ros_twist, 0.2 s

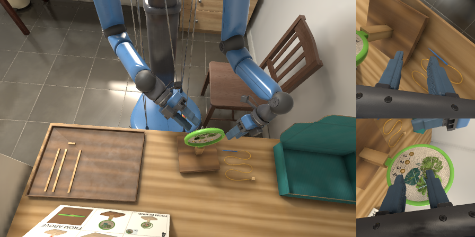R 496 15 213, 66 64 -39, 3 50 86, 36. L 535 190 133, 6 -44 -89, -14 88 -45, 42. Base. Camera 786 -133 857, -44 14 -89, 19 98 6

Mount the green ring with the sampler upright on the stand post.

right_twist: {linear: {x: 0.000, y: 0.000, z: 0.000}, angular: {x: 0.00, y: 0.00, z: 0.00}}
right_gripper: {position: 0.036}
left_twist: {linear: {x: 0.007, y: 0.043, z: -0.102}, angular: {x: 0.53, y: 0.58, z: 1.47}}
left_gripper: {position: 0.042}
cmd_vel: {linear: {x: 0.000, y: 0.000}, angular: {z: 0.00}}
